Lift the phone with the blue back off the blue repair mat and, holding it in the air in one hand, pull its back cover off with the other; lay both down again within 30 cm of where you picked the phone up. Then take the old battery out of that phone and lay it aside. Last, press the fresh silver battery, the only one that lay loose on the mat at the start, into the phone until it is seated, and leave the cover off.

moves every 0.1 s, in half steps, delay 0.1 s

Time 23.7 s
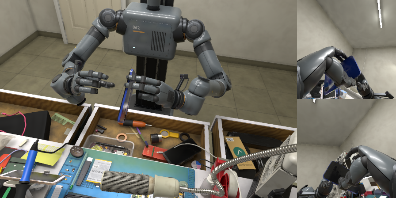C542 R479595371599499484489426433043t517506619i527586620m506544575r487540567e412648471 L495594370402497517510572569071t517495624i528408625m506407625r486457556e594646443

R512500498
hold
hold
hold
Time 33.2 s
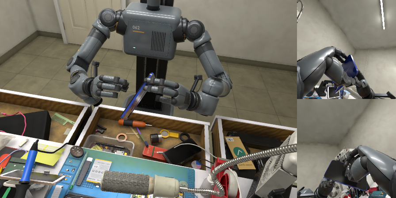C542 R493595368599500484488430429007t513530615i525564616m506543570r487542562e417649467 L507594368401498515509571570069t517493624i528406625m506410625r486457556e598648447

R503500500t502475504i502524504m500501505r500499504 L501498502498492494500
R503500500t503490501m500500504r500498503 L500498503496490493500
R503500500i500503500r500499502 L500496503498488491500
R503500500497500500500t501499500 L501496504498488491500
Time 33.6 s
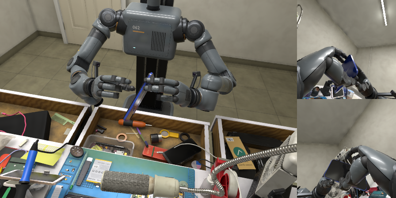C542 R493595368599500484488430429044t516506619i527587620m506544575r487540566e418649467 L507594368400504507508571570069t517493624i528406625m506410625r486457556e603644448

R503500500 L501496504498488491500
R504500499t501500500i500499500 L500498503498488491500
R506500500 L500498503498488491500
L501496504498488491500
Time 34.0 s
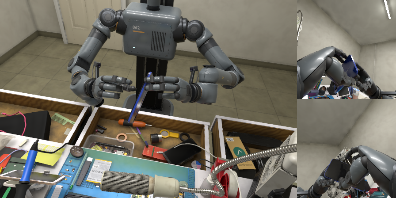C542 R494595368599499484488430430043t516506619i527587620m506544575r487540567e419649467 L508594368401511498506572569068t517493624i528406625m506410625r486457556e611636450

R503500500 L500496506498488491500
R503500500 L498498504498488491500
R503500500 L498498504498488491500
R503500500 L500498503498490491500
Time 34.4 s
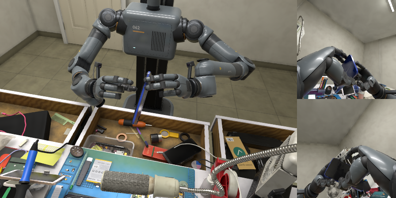C542 R495595368599499484488430430043t517506619i527587620m506544575r487540567e419650466 L507594368402517488505572569068t517493624i528406625m506410625r486457556e618622450

R503500500 L501498502498490491500
R503500500499502498500 L501498502498492494500
L501498502499492496500
R503500500 L500500503499494496500
